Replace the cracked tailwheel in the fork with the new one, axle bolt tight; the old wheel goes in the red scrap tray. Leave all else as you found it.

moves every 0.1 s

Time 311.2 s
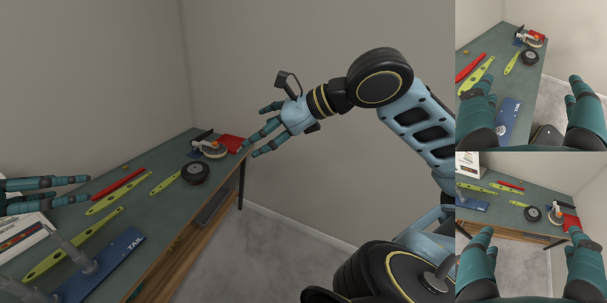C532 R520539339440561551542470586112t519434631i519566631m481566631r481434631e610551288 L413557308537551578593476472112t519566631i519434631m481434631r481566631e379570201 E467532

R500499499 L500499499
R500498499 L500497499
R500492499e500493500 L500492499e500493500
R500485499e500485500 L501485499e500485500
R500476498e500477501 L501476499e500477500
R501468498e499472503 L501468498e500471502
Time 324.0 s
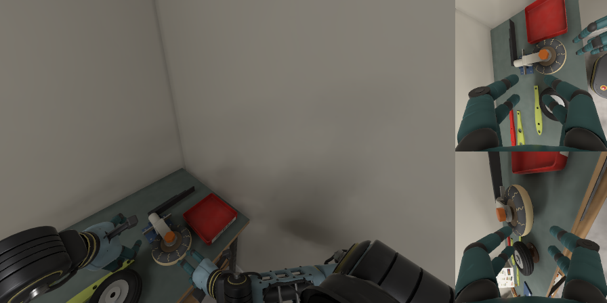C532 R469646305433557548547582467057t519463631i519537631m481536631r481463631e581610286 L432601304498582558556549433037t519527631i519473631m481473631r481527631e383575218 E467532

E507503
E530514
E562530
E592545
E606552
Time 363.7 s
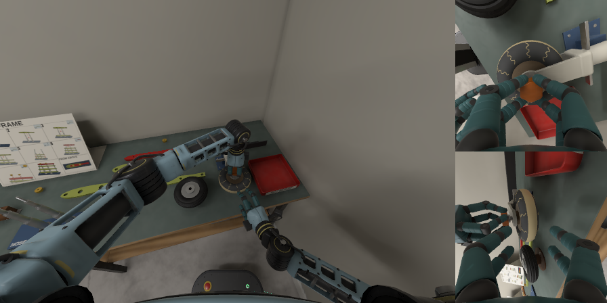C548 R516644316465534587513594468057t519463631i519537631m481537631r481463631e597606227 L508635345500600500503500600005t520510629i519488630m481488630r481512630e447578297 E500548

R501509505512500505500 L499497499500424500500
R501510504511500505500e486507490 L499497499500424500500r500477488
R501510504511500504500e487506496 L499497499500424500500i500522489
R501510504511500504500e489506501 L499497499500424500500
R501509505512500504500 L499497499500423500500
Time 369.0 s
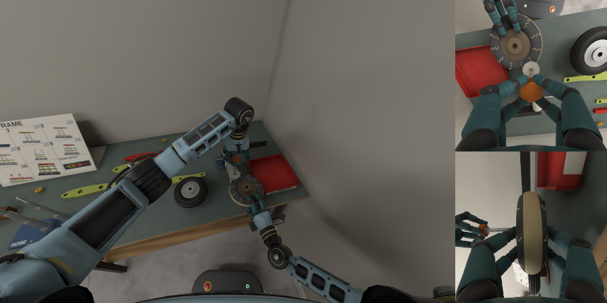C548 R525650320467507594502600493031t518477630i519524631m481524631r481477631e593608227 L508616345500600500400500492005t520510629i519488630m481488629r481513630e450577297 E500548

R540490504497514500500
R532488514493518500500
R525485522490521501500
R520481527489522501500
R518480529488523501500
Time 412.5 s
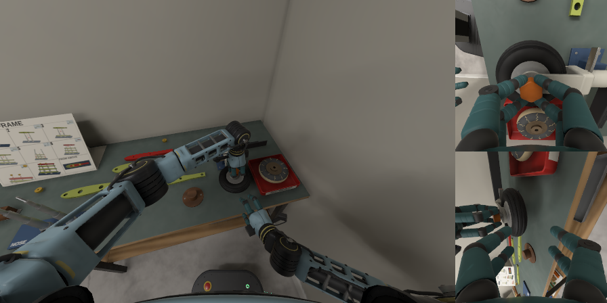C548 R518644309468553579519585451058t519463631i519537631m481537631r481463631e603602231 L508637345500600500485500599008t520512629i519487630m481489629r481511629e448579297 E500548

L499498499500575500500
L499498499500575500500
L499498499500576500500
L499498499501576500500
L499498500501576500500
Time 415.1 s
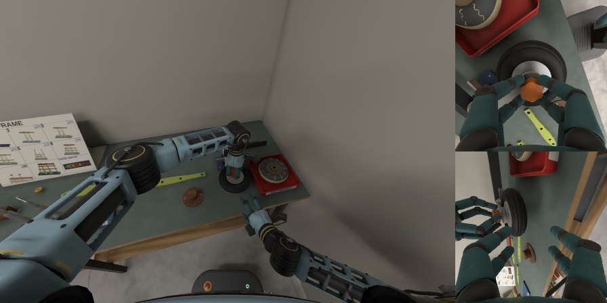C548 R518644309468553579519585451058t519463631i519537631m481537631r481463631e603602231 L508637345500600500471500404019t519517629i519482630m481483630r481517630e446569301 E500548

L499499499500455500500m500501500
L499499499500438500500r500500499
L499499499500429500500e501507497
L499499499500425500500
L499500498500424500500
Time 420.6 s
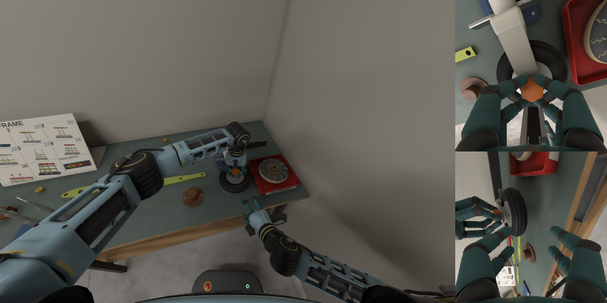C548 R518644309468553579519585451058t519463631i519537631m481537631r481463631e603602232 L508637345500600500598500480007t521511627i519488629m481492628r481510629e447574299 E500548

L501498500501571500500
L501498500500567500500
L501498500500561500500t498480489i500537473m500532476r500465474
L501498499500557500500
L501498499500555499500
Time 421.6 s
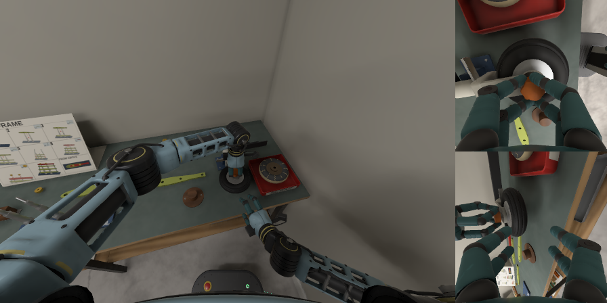C548 R518644308468553579520585451058t519463631i519537631m481537631r481463631e603602231 L507638345499600500502500400003t524505626i519485630m481499626r481510628e447570300 E500548

Lt495523505i500487501m500473505r500517502
L503497497500504499500t494527505i500486501m500469506r500517503
Lt496514502i500492501m500479502
Lt499502501i500497501m500494501r500504501
Lt500497500i500501500m500502500
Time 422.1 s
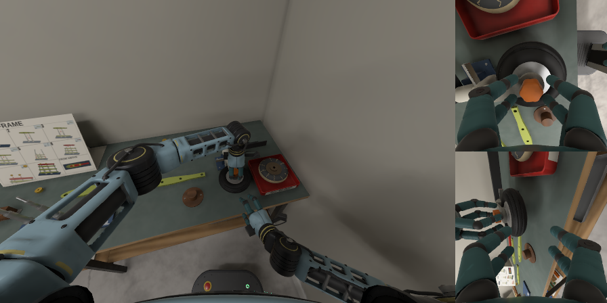C548 R518644309468553579519585451058t519463631i519537631m481537631r481463631e603602232 L508637345500600500498500400041t518530632i519473631m481469631r481527631e446570300 E500548

Lt501495500m500505500r500499500
Lm500504500
hold
hold
hold
L499487499t500512500i500489501m500489500r500511500
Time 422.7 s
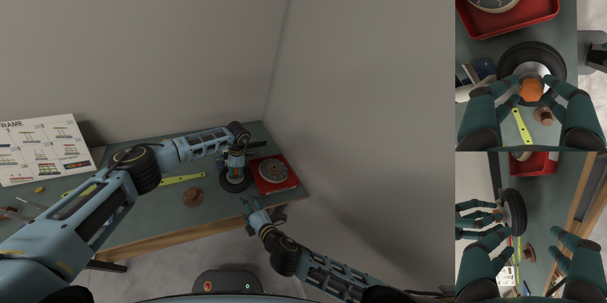C548 R518644309468553579519585451058t519463631i519537631m481537631r481463631e603602231 L508637345500600500498500400036t519526632i519474631m481473631r481527631e447570300 E500548

L498474498t500517500i500483501m500484500r500516500
L496463497501500499500i500484500
L493460494503500498500
L487460490508500496500e462490502
L480461484513500493500
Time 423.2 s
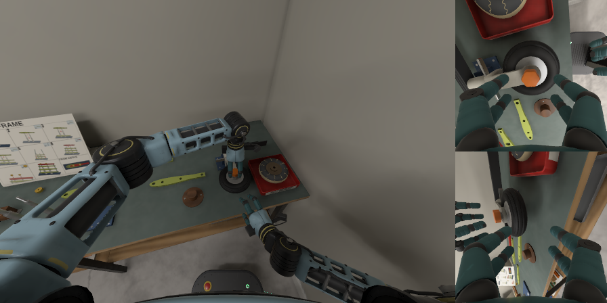C548 R518644309468553579519585451058t519463631i519537631m481537631r481463631e603602231 L506625344502600503498503400069t519542632i519458631m481458631r481542631e440565302 E500548

L474462480517500490500
L471463477519500489500
L470464475519500488500
L470465474519500488500
L470465473520500488500
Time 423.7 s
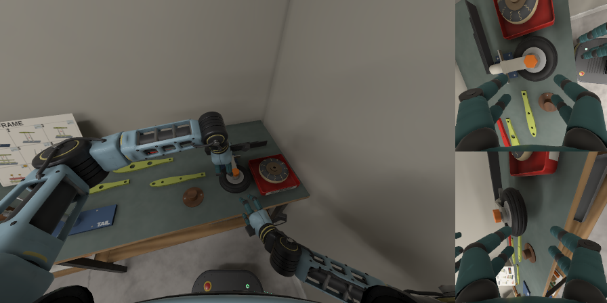C548 R518644309468553579519585451058t519463631i519537631m481537631r481463631e603602232 L497611337516595527500528404069t519543632i519457631m481458631r481542631e416563298 E500548

L472467475519500489500
L479476481514500492500
L488486488
L495494494
hold
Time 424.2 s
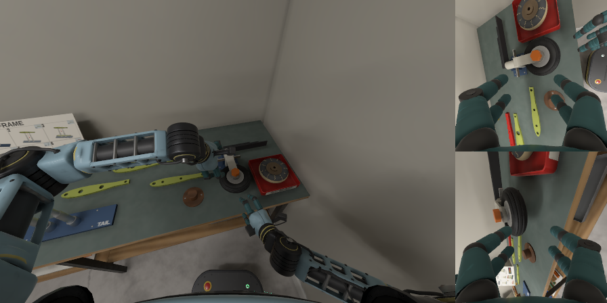C548 R519644309468553579520585451058t519463631i519537631m481537631r481463631e603602232 L490602331525586543504544410070t519543632i519457631m481458631r481542631e402561291 E500548

hold
hold
hold
hold
hold
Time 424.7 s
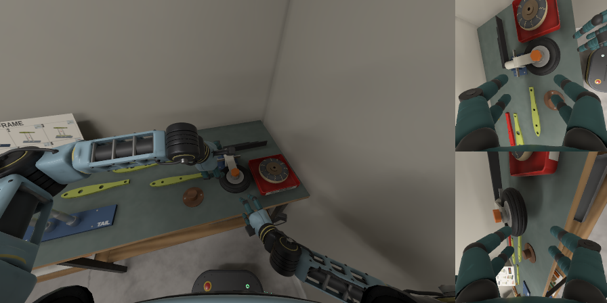C548 R518644309468553579519585451058t519463631i519537631m481537631r481463631e603602232 L489602331525587543504544410070t519543632i519457631m481458631r481542631e401561291 E500548

hold
hold
hold
hold
hold
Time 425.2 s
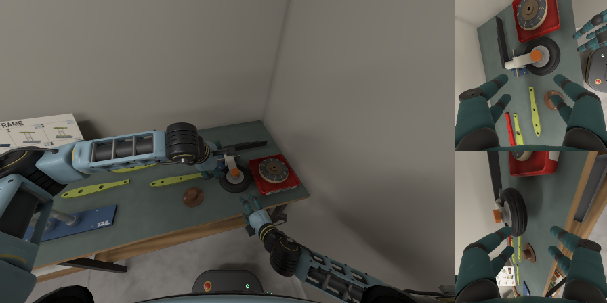C548 R518644309468553579519585451058t519463631i519537631m481537631r481463631e603602232 L489602331525587543504544410070t519543632i519457631m481458631r481542631e401561291 E500548

done
